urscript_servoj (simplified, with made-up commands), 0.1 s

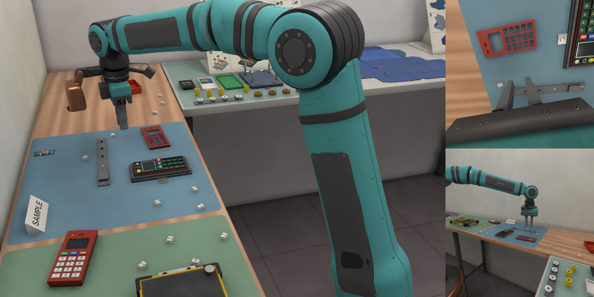R joints 31 16 87 0 77 -64, 710 -383 888, -1 0 -100, -55 83 1, 24. Camera 267 543 1372, 16 -86 -49, -98 -18 0
servoj([0.5325, 0.2803, 1.5239, -0.0024, 1.3405, -1.1186])
rq_move(200)

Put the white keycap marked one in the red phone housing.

servoj([0.5407, 0.3724, 1.4294, 0.0037, 1.3375, -1.1718])
